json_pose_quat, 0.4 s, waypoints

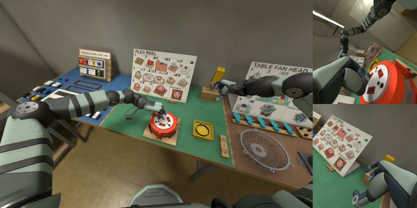R 520 -316 174, 19 41 -89, 98 -15 14, 39, tips 13 4 96, 12 75 97, 5 36 62, -8 34 55. L 446 -56 89, -13 -49 -86, 23 83 -50, 0, tips 18 -37 68, 15 -39 104, 5 -36 62, -9 -34 56. Base. Camera 134 -6 521, 69 -4 -72, -6 -100 0
{"right": {"position": [0.520, -0.316, 0.174], "rotation": [0.091, -0.728, -0.645, -0.215], "gripper": 0.039, "thumb": [0.013, 0.004, 0.096], "index": [0.012, 0.075, 0.097], "middle": [0.005, 0.036, 0.062], "ring": [-0.008, 0.034, 0.055]}, "left": {"position": [0.446, -0.056, 0.089], "rotation": [0.033, -0.129, -0.957, 0.258], "gripper": 0.000, "thumb": [0.018, -0.037, 0.068], "index": [0.015, -0.039, 0.104], "middle": [0.005, -0.036, 0.062], "ring": [-0.009, -0.034, 0.056]}, "base": [0.000, 0.000, 0.000]}

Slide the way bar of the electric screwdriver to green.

{"right": {"position": [0.540, -0.381, 0.191], "rotation": [0.100, -0.859, -0.443, -0.237], "thumb": [0.013, 0.003, 0.096], "index": [0.013, 0.074, 0.096]}, "left": {"position": [0.446, -0.056, 0.090], "index": [0.014, -0.041, 0.105]}}
